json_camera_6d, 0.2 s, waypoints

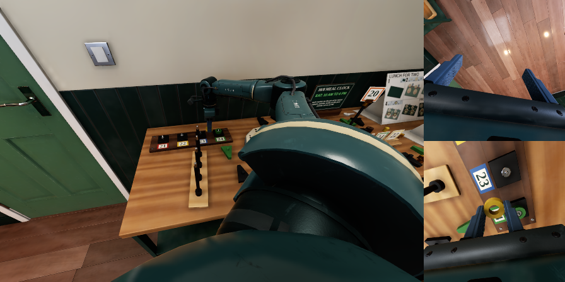R -13 -68 721, -1 76 65, -6 -65 76, 34. L -473 395 -30, -1 77 64, -50 55 -66, 110. Base. Head -53 40. Camera 503, 0 -77 -64
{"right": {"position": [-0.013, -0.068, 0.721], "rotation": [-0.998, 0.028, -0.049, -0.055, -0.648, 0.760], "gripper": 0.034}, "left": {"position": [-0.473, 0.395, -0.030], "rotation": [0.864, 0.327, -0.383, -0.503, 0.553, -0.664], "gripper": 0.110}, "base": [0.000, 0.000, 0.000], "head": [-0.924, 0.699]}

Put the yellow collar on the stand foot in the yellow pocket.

{"right": {"position": [-0.057, -0.068, 0.726], "rotation": [-0.999, 0.025, -0.043, -0.049, -0.645, 0.763], "gripper": 0.022}, "left": {"position": [-0.473, 0.394, -0.031], "rotation": [0.859, 0.332, -0.390, -0.512, 0.556, -0.655], "gripper": 0.110}, "base": [0.000, 0.000, 0.000], "head": [-0.924, 0.699]}
